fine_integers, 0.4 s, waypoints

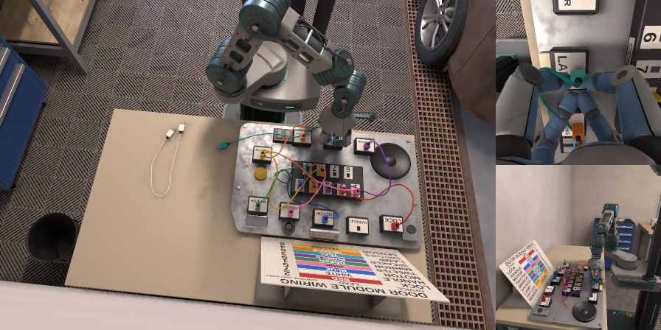R 300 231 78, 4 5 -100, 71 -70 -1, 12, tips 0 -22 156, 21 0 157, 0 9 151, -9 0 151. Base. Camera 830 6 1074, -38 -3 -93, -11 99 1
29955,23136,7848,-28710,-11976,-792,1190,0,-2214,15559,2134,0,15656,0,876,15107,-895,0,15116,0,0,0

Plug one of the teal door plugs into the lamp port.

30017,22965,6697,-28790,-11955,-733,0,0,-136,14451,-1203,0,13479,0,-1045,13738,1032,0,13748,37,5,-3
